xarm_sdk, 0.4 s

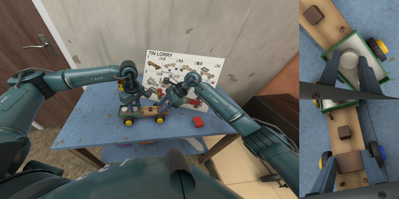R 466 39 68, -19 58 -79, 95 30 -1, 42. L 425 168 78, 0 0 -100, -84 54 0, 30. Base. Head 13 44. Camera 109 18 467, 70 16 -69, 22 -98 0
right.set_servo_cartesian([466.0, 38.9, 68.2, -179.3, -37.9, 106.9])
right.set_gripper_position(321)
left.set_servo_cartesian([425.3, 168.3, 78.4, -180.0, 0.1, -122.4])
left.set_gripper_position(229)
base.move(0.0, 0.0, 0.0)
head.move(12.7, 44.0)

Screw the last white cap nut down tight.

right.set_servo_cartesian([466.2, 38.2, 68.3, -179.4, -37.9, 106.9])
right.set_gripper_position(283)
left.set_servo_cartesian([425.1, 169.0, 78.7, -180.3, 0.4, -148.0])
left.set_gripper_position(184)
head.move(12.6, 44.0)
